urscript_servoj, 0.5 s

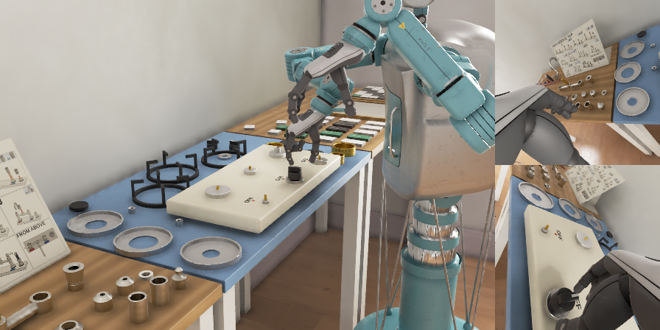R joints 90 6 -95 117 43 -93 95, 395 71 107, 0 0 -100, 96 28 0, 27, tips 15 17 124, 15 76 125, 6 43 74. L joints 13 81 43 115 79 -105 29, 389 488 341, 0 0 -100, -97 -25 0, 96, tips 15 12 123, 21 -106 124, 4 -106 125. Torso joints 263. Base. Camera 517 1619 628, 1 -95 -33, -100 -1 -2
servoj([1.5780, 0.0984, -1.6503, 2.0440, 0.7467, -1.6176, 1.6559]) # right
rq_move(183) # right
set_thumb([0.015, 0.017, 0.124]) # right
set_index([0.015, 0.076, 0.125]) # right
set_middle([0.006, 0.043, 0.074]) # right
servoj([0.2258, 1.4136, 0.7424, 2.0142, 1.3772, -1.8248, 0.5119]) # left
rq_move(0) # left
set_thumb([0.015, 0.012, 0.123]) # left
set_index([0.021, -0.106, 0.124]) # left
set_middle([0.004, -0.106, 0.125]) # left
set_torso([0.263])
set_base([0.000, 0.000, 0.0000])

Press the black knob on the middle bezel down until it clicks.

servoj([1.5432, 0.0950, -1.6851, 2.0695, 0.7008, -1.6336, 1.6947]) # right
rq_move(181) # right
servoj([0.2244, 1.4158, 0.7390, 2.0110, 1.3769, -1.8203, 0.5111]) # left
set_base([0.000, 0.000, -0.0002])
